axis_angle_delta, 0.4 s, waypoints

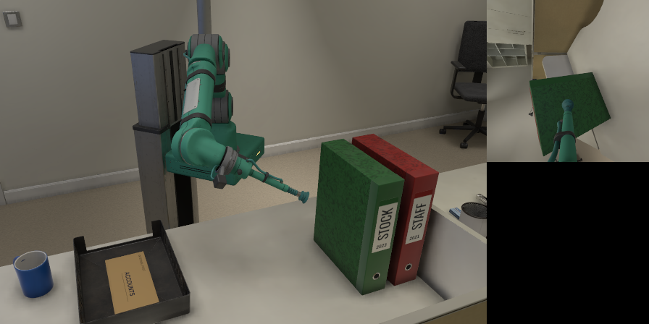R 536 -450 251, 81 36 -47, -41 -22 -88, 40. Camera 770 -1370 824, -36 82 -45, 92 40 -1

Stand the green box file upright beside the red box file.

done
